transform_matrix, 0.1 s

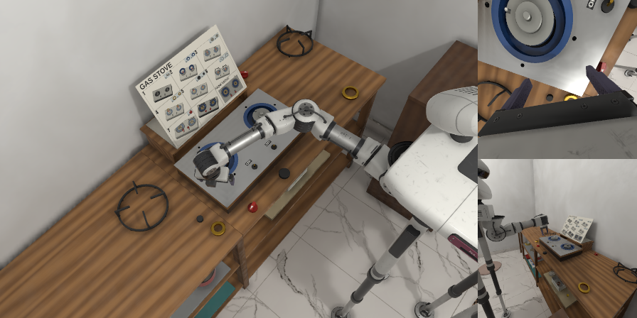R 729 362 943, 15 -21 -97, -80 -60 1, 106. Base. Camera 89 754 2263, 42 -33 -85, -69 -72 -6
matrix: 0.585 -0.798 0.146 0.729 -0.770 -0.603 -0.207 0.362 0.253 0.009 -0.967 0.943; gripper: 0.106
base: 0.000 0.000 0.000

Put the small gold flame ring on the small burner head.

matrix: 0.762 -0.594 0.258 0.700 -0.559 -0.805 -0.201 0.387 0.327 0.009 -0.945 0.938
